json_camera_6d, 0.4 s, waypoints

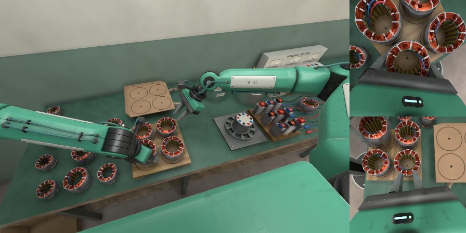R 14 -3 629, -56 64 53, -40 -76 51, 28. L -119 150 572, 16 38 91, 87 38 -31, 99. Base. Head -16 50. Camera 612, 0 -64 -77
{"right": {"position": [0.014, -0.003, 0.629], "rotation": [-0.727, -0.073, -0.683, -0.399, -0.765, 0.506], "gripper": 0.028}, "left": {"position": [-0.119, 0.150, 0.572], "rotation": [0.463, -0.843, 0.274, 0.871, 0.377, -0.313], "gripper": 0.099}, "base": [0.000, 0.000, 0.000], "head": [-0.271, 0.870]}

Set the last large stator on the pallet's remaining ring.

{"right": {"position": [0.019, -0.011, 0.643], "rotation": [-0.757, -0.349, -0.553, -0.178, -0.703, 0.688], "gripper": 0.028}, "left": {"position": [-0.119, 0.148, 0.569], "rotation": [0.454, -0.848, 0.273, 0.876, 0.370, -0.310], "gripper": 0.089}, "base": [0.000, 0.000, 0.000], "head": [-0.265, 0.868]}
